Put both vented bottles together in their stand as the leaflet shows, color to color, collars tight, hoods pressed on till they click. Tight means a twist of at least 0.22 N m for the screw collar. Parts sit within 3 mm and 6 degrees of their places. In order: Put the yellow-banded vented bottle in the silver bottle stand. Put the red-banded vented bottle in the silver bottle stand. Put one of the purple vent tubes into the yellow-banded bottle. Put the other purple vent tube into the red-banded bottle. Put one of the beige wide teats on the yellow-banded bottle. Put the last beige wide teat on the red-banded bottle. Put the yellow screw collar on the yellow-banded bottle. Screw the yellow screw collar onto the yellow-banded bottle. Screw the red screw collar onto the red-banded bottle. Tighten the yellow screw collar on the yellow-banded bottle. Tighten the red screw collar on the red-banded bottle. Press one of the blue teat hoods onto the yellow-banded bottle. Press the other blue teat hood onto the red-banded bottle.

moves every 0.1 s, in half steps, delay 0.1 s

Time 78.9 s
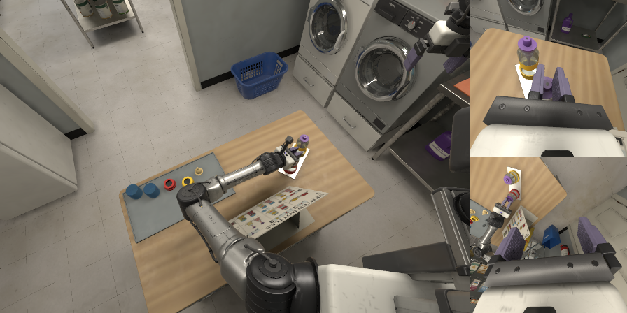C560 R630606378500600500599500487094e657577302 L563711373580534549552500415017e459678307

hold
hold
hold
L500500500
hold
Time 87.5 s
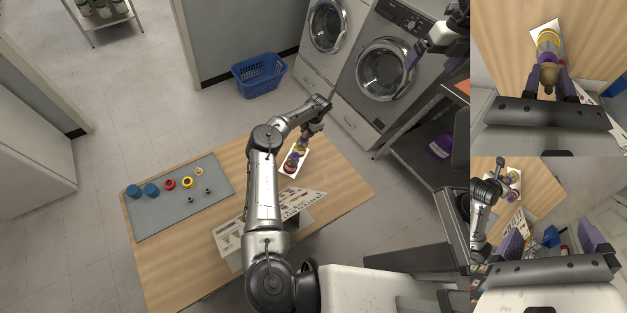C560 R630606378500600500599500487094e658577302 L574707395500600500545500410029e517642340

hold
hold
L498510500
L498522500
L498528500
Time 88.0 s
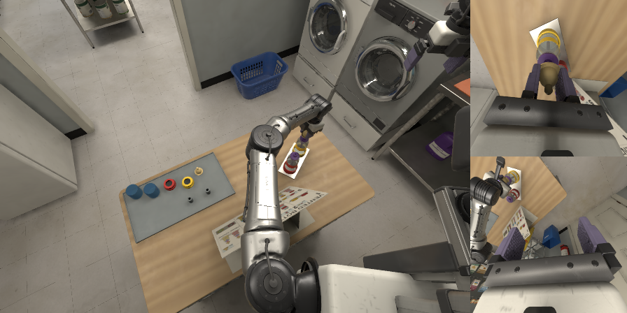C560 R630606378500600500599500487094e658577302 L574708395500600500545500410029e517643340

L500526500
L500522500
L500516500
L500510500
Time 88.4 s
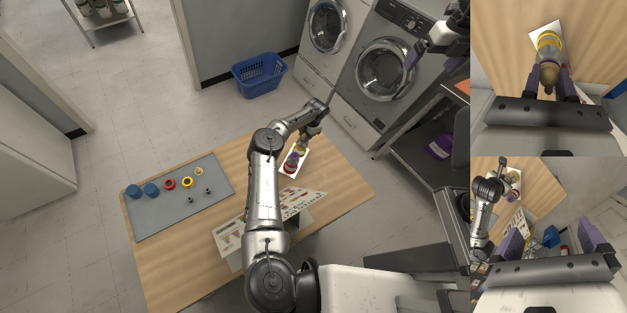C560 R630606378500600500599500487094e658577302 L574714395500600500545500410029e518647339

hold
hold
L500500500500500500519
hold
hold
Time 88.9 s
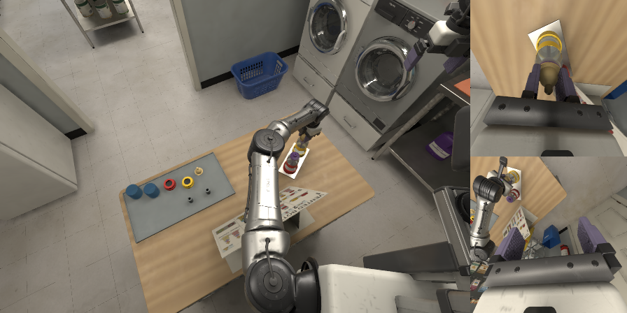C560 R630606378500600500599500487094e658577302 L574714395500600500545500410029e519647339

hold
hold
hold
hold
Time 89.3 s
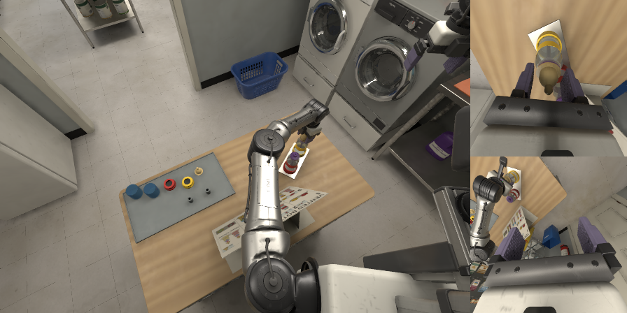C560 R630606378500600500599500487094e658577302 L574714395500600500545500410048e519647339

hold
L500488500
L500468500e493474506
L489446498
L470432495500498500500
L442446489500496500500
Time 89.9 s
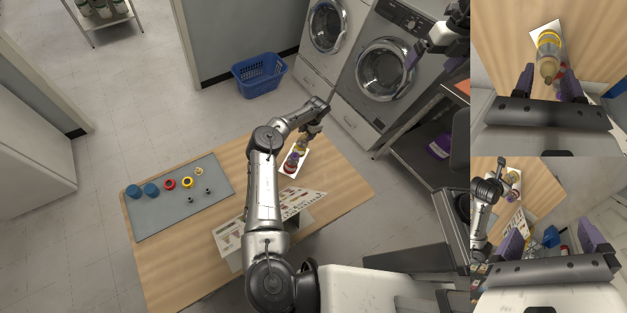C560 R630607378500600500599500487094e657577302 L574708395500600500545500410048e516642340

L414480484500494500500
L396508478498492500500e394490487
L391518477498492500500e399496483
L394520480500492500503e404500478
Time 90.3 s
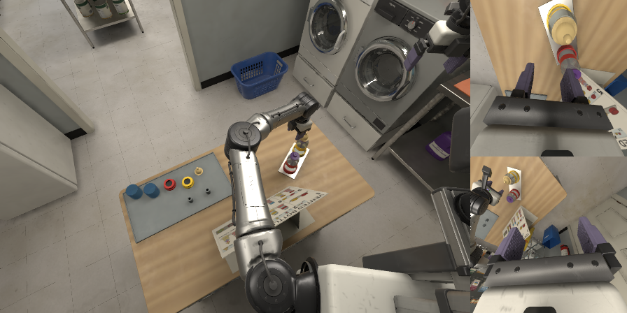C560 R630606378500600500599500487094e657577302 L554703391500600500549500413048e492637338

L392522479500492500500e407502473
L392520479500492500500e412500470
L392522479500492500500e415504465
L392522479498490500500e421506462
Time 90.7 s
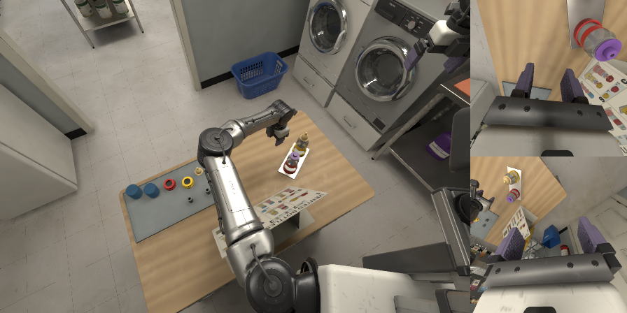C560 R630606378500600500599500487094e657577302 L532707387500600501554501416051e473638331

L392520479498490500500e421504455
L392522479500492500500e428504456
L393522476500492500500e431506453
L392520479500490500500e434502450
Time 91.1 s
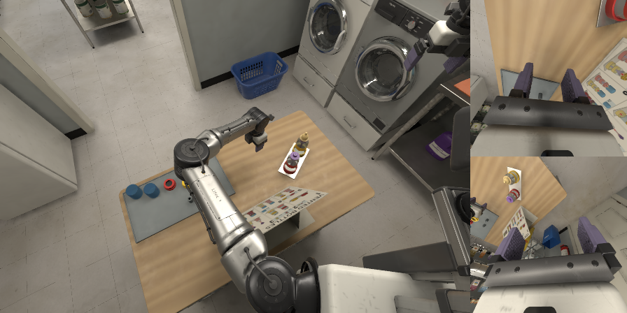C560 R630606378500600500599500487094e657577302 L512711383500600500559500419051e461638325

L392520479500490500500e441502453
L392522479500492500500e445502452
L392522479500492500500
L392520479500490500500
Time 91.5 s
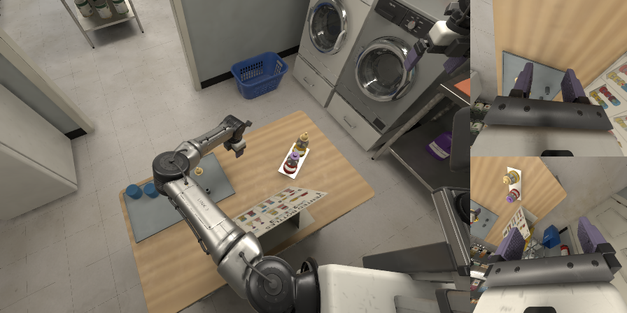C560 R630607378500600500599500487094e657577302 L486716378500600500564500423051e446639312

L392520479500490500500
L392522479500492500500
L392522479500492500500
L398524479500494500500e476502469
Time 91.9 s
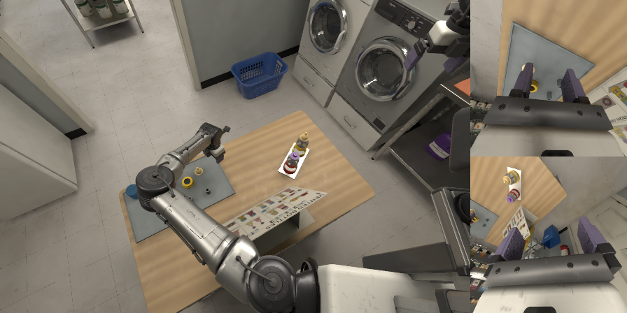C560 R630606378500600500599500487094e657577302 L467720374500600500569500427051e439640304

L409530481500494500500
L429534486500494502500
L457536492
L481530498
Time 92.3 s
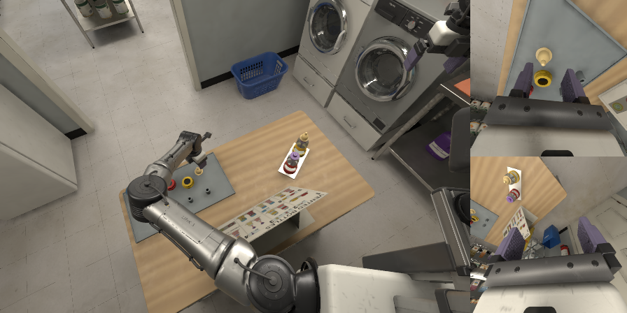C560 R630607378500600500599500487094e657577302 L447726370500600500572500431051e435642298

L496524499
L500516500
L500510500
L500506502
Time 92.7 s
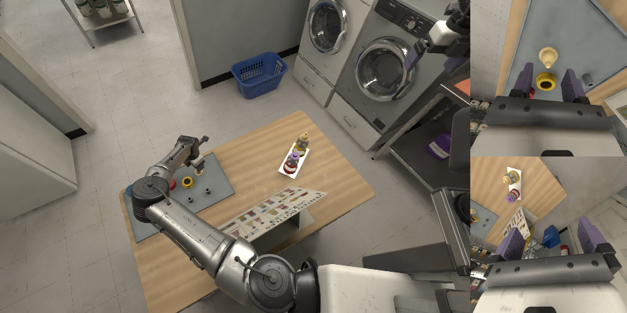C560 R630606378500600500599500487094e657577302 L445732369500600500572500431051e436644299

hold
hold
hold
L500520498
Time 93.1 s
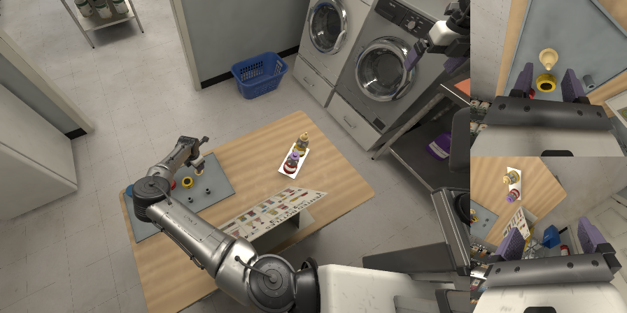C560 R630606378500600500599500487094e657577302 L445732369500600500572500431051e436645299

L500540498
L501554498
L500552500
L500544500
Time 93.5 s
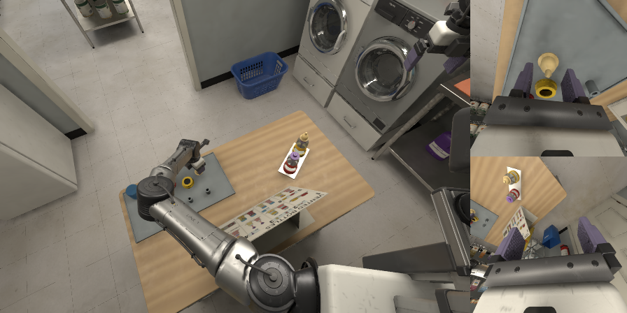C560 R630606378500600500599500487094e657577302 L445741369500600500572500431051e439650302

L500530500
L500516500
hold
hold
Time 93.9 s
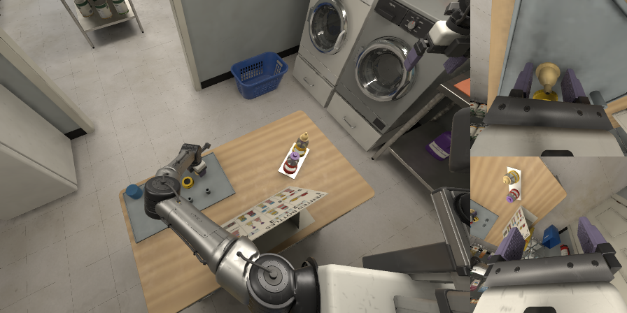C560 R630606378500600500599500487094e657577302 L445746369500600500572500431051e441652303

L500500500500500498460
L500500500500500498460
L500500500500500500460
hold
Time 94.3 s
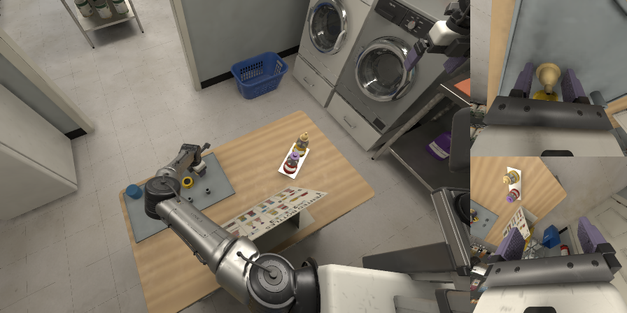C560 R630606378500600500599500487094e657577302 L445746369500600500572500431051e441652303

hold
L500500500500500500460
L500500500500500500467
hold
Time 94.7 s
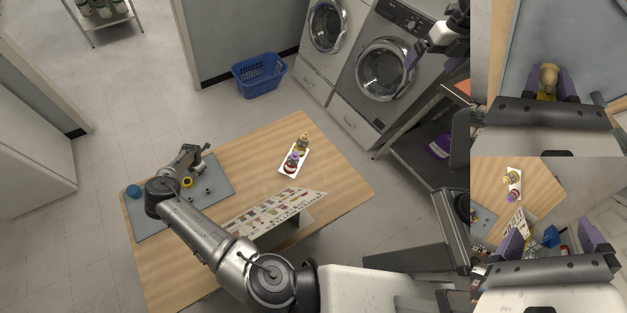C560 R630606378500600500599500487094e657577302 L445746369500600500572500431030e441652303

hold
hold
L500478500e493482498
L504456499e486470493
L525438502e483466488
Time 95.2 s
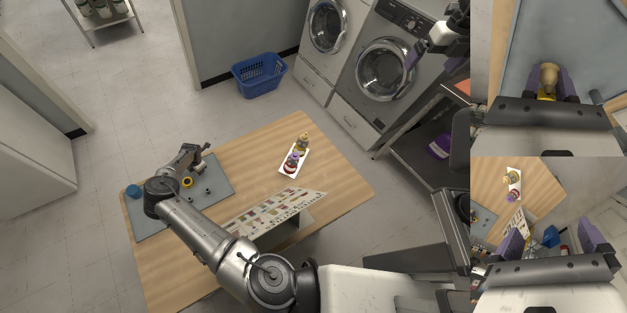C560 R630606378500600500599500487094e657577302 L445742369500600500572500431029e439649302

L554436501e488466493
L581444501
L593456502
L601466502
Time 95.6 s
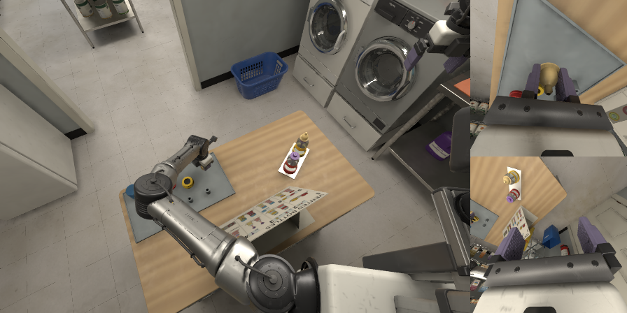C560 R630606378500600500599500487094e657577302 L460730369500600500572500431029e438643302

L605468501
L605468501e525490533
L603468502e527484535
L602468504
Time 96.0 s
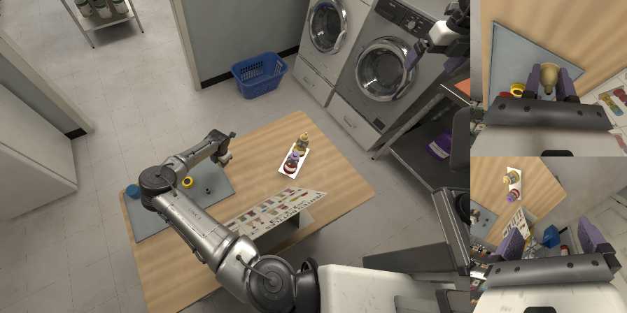C560 R630606378500600500599500487094e657577302 L479724370500600500572500431029e441642306

L601468502
L603468502
L603468502
L606468503e550488545
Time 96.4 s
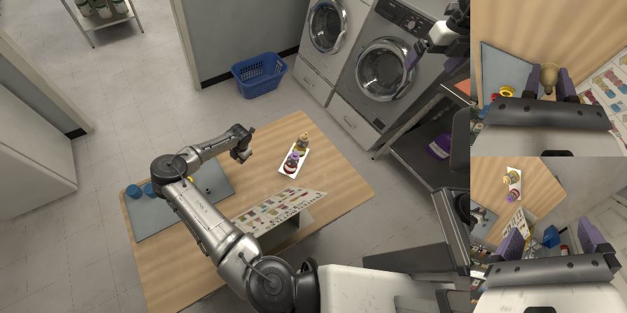C560 R630606378500600500599500487094e657577302 L501717370500600500572500431029e448640314

L603470502e557486548
L603468502
L601468502
L603468502
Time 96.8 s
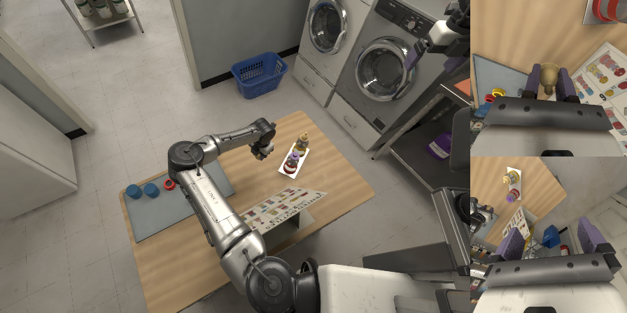C560 R630606378500600500599500487094e657577302 L525710371500600500572500431029e462637325

L603468502
L603468502e575486539
L601470502e581484538
L596478504
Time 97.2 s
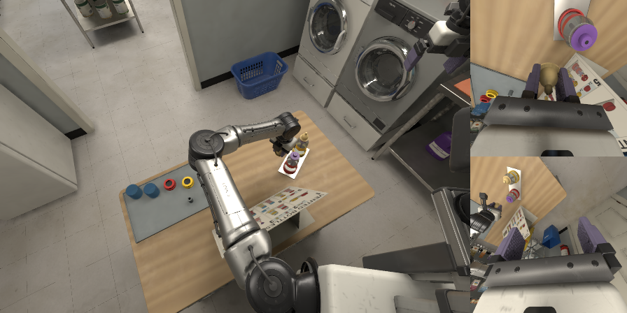C560 R630607378500600500599500487094e657577302 L544704371500600500572500431029e474636332

L582490501
L555508499
L529520501
L510524500
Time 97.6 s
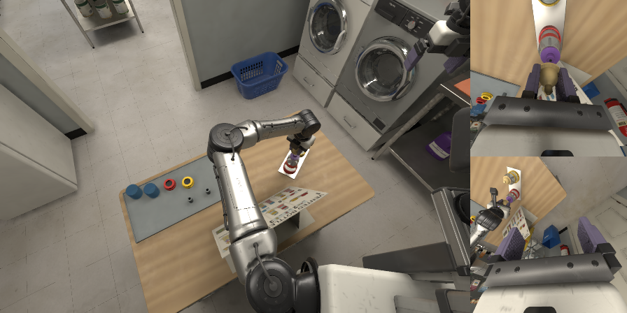C560 R630606378500600500599500487094e657577302 L560704371500600500572500431029e488636337

L502518500
L500512500
L500508502
hold
